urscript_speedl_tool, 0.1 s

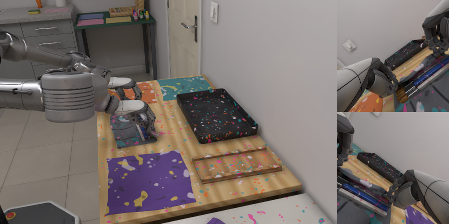R -105 571 907, 33 94 9, 92 -34 21, 0, tips 19 51 132, 27 61 135, 5 58 134, -11 55 131. L -162 568 1081, 33 94 6, -92 34 -21, 0, tips 18 -49 132, 26 -62 135, 7 -59 134, -11 -56 131. Base. Camera 1427, -2 49 87, 100 4 0

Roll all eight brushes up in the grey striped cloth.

speedl(in_tool([0.000, -0.011, 0.004, -0.06, -0.01, -0.01]), a=5) # right
rq_move(255) # right
set_thumb([0.000, 0.000, 0.000]) # right
set_index([0.000, 0.000, 0.000]) # right
set_middle([0.000, 0.000, 0.000]) # right
set_ring([0.000, 0.000, 0.000]) # right
speedl(in_tool([0.001, 0.015, 0.005, 0.06, 0.01, 0.00]), a=5) # left
rq_move(255) # left
set_thumb([0.000, 0.000, 0.000]) # left
set_index([0.000, 0.000, 0.000]) # left
set_middle([0.000, 0.000, 0.000]) # left
set_ring([0.000, 0.000, 0.000]) # left
set_base([0.000, 0.000, 0.00])
